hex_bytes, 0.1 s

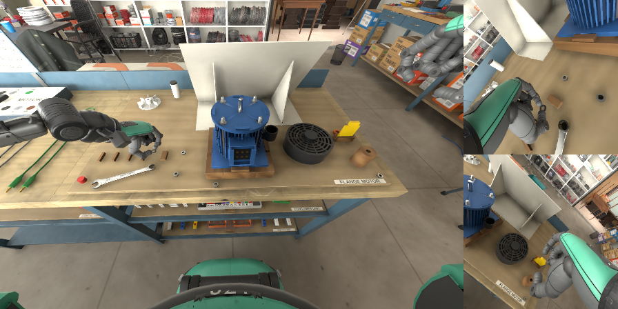R 317 135 249, 0 100 1, -20 -1 98, 24, tips 16 20 106, 17 74 107, 7 43 74, -10 40 66, -21 39 60. L -247 377 313, 0 100 -1, -42 0 -91, 3, tips 18 -34 106, 19 -58 108, 6 -44 65, -10 -42 58, -22 -41 53. Base. Head -2 43. Camera 411, 0 78 63, 100 0 0

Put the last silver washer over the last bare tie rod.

800800800800800800C068008008008008008008008008008008008008008008008937E17497FF7F378BFFF8008008008008008008008068138008008127FB802811800800800800800
